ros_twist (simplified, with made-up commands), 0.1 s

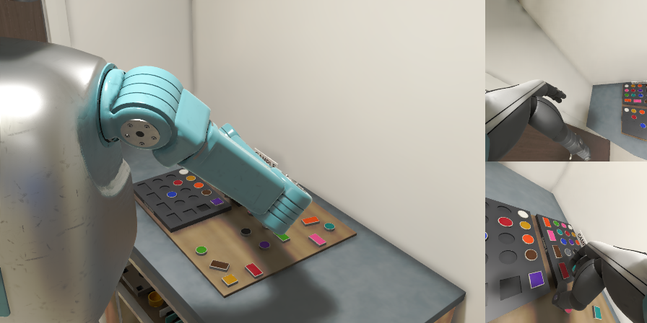R 488 -321 53, 0 -3 -100, 98 -20 1, 17, tips 17 24 106, 17 70 107, 6 43 74. L 473 -8 598, 0 0 -100, -100 0 0, 96, tips 15 12 123, 21 -106 124, 4 -106 125. Base. Camera -668 -440 830, 86 7 -51, 10 -99 3

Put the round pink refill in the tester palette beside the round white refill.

right_twist: {linear: {x: -0.069, y: -0.124, z: -0.047}, angular: {x: 0.09, y: 0.00, z: -0.30}}
right_gripper: {position: 0.017}
right_thumb: {thumb_x: 0.000, thumb_y: 0.000, thumb_z: 0.000}
right_index: {index_x: 0.000, index_y: 0.000, index_z: 0.000}
right_middle: {middle_x: 0.000, middle_y: 0.000, middle_z: 0.000}
left_twist: {linear: {x: 0.000, y: 0.000, z: 0.000}, angular: {x: 0.00, y: 0.00, z: 0.00}}
left_gripper: {position: 0.096}
left_thumb: {thumb_x: 0.000, thumb_y: 0.000, thumb_z: 0.000}
left_index: {index_x: 0.000, index_y: 0.000, index_z: 0.000}
left_middle: {middle_x: 0.000, middle_y: 0.000, middle_z: 0.000}
cmd_vel: {linear: {x: 0.000, y: 0.000}, angular: {z: 0.00}}
